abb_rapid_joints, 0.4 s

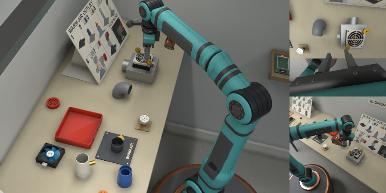R joints 39 -10 100 0 90 126, 441 -308 195, 0 0 -100, 25 -97 0, 42. Camera 187 1046 1326, 12 -69 -71, -96 -25 8
MoveAbsJ [39.2,-10.2,100.0,0.3,90.2,126.4], vmax, fine, tool0;
g_MoveTo 41.5;

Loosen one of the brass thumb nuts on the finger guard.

MoveAbsJ [43.7,-8.0,102.2,0.0,85.9,163.5], vmax, fine, tool0;
